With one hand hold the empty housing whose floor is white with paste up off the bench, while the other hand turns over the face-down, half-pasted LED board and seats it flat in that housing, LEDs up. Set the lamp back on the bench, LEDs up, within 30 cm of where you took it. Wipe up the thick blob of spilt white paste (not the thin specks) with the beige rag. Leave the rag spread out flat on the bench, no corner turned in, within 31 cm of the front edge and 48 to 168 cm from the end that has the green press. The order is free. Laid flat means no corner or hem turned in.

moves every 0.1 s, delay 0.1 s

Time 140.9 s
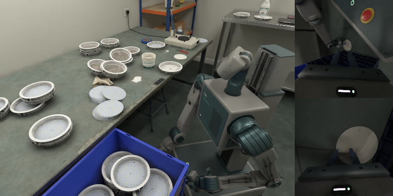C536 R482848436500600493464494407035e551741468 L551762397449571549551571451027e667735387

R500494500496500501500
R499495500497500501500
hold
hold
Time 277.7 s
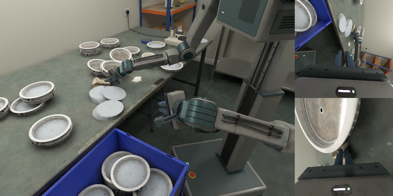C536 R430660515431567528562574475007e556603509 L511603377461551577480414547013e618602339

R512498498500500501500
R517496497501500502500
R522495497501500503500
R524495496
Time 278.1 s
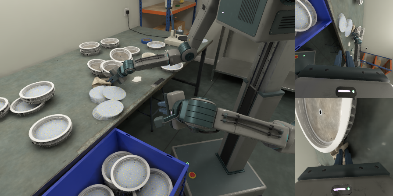C536 R432660515431567528562575475007e559604509 L511603377461551577480414547013e618602339

R525495496501500503500
R526495496
R528496496501500503500
R529496495
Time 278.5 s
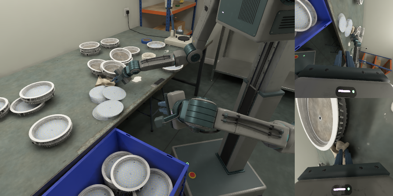C536 R440658514429564529560577476007e568606510 L511603377461551577480414547013e618602339

R531496494501500503500
R532496494
R533497494501500503500
R533497494
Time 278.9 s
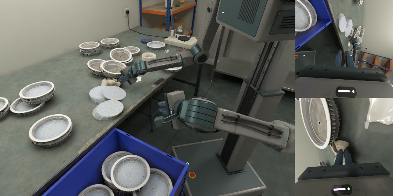C536 R450658512427562529557578476007e578608510 L511603377461551577480414547013e618602339

R533498494501500502500
R530498494501500502500
R525498495501500502500
R518498497
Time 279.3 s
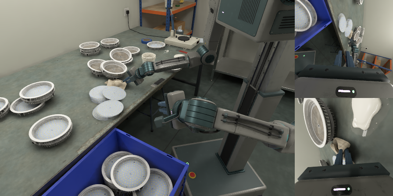C536 R460657510426560530556580477007e589608510 L511603377461551577480414547013e618602339

hold
hold
R502499500
hold
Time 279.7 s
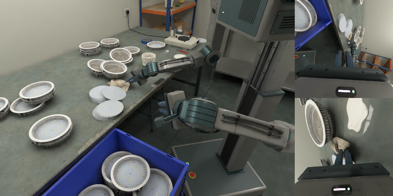C536 R464657509425559530555581478007e593608509 L511603377461551577480414547013e618602339

hold
R504498502
R508496504
R515494508
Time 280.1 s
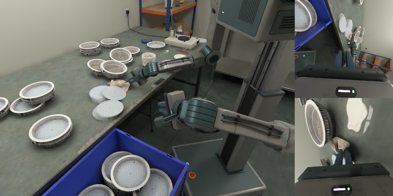C536 R464657509425559530555581478007e593608509 L511603377461551577480414547013e618602339

R521491511
R525490515
R526489519
R524490523500501500500
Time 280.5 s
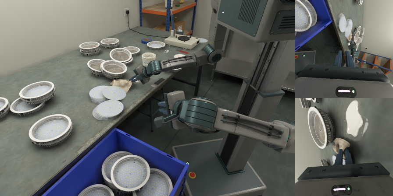C536 R470655512425559530555581478007e599607513 L511603377461551577480414547013e618602339

R521491527
R519493530500502500500
R517493531500502501500
R516494532500503501500
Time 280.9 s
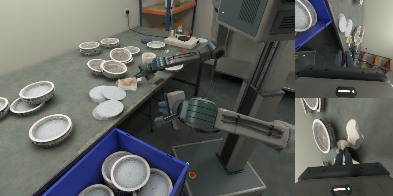C536 R477652520426559531555581477007e605604522 L511603377461551577480414547013e618602339

R516495531500503500500
R515496530
R515498529500502500500
R514498528501502500500
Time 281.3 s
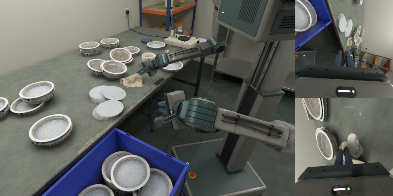C536 R481651530426559533554581475007e608600533 L511603377461551577480414547013e618602339

R514499527
R514500525501502500500
R515503523501503500500
R516506520
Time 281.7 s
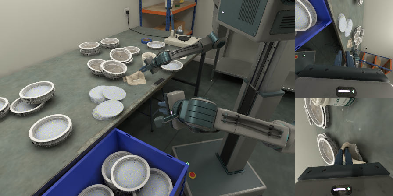C536 R486651539427559535553581475007e611595542 L511603378461551577480414547013e618602339

R517508517501503499500
R517509515
R516508513501502499500
R513507510
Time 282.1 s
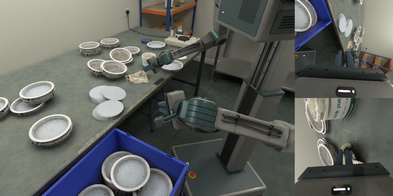C536 R490653545429559537553581474007e613592546 L511603378461551577480414547013e618602339

R510505507501501500500
R506503504501501500500
hold
hold
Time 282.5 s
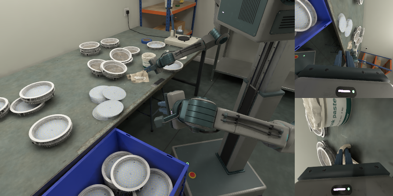C536 R494656548429559539553581474007e615591547 L511603378461551577480414547013e618602339

hold
hold
hold
hold
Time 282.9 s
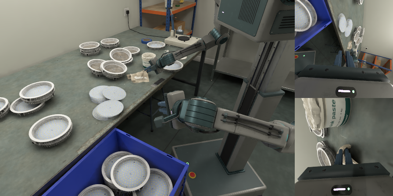C536 R494656548429559539553581474007e615591547 L511603377461551577480414547013e618602339

hold
hold
hold
hold
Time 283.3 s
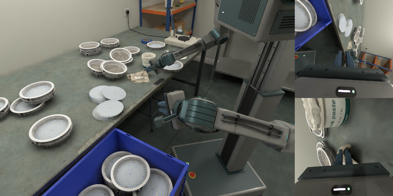C536 R494656548430559539553581474007e615591547 L511603378461551577480414547013e618602339

hold
hold
hold
hold
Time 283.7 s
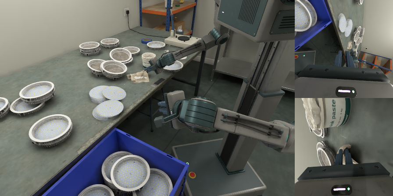C536 R494656548429559539553581474007e615591547 L511603378461551577480414547013e618602339

hold
hold
hold
hold
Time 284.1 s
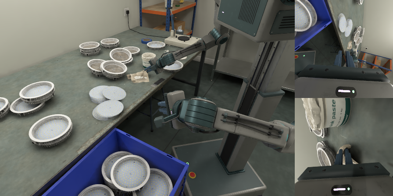C536 R494656548429559539553581474007e615591547 L511603378461551577480414547013e618602339

hold
hold
hold
hold
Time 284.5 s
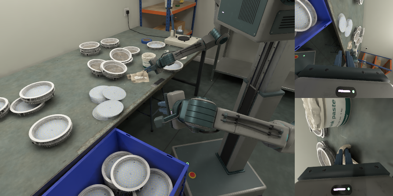C536 R494656548429559539553581474007e615591547 L511603378461551577480414547013e618602339

hold
hold
hold
hold
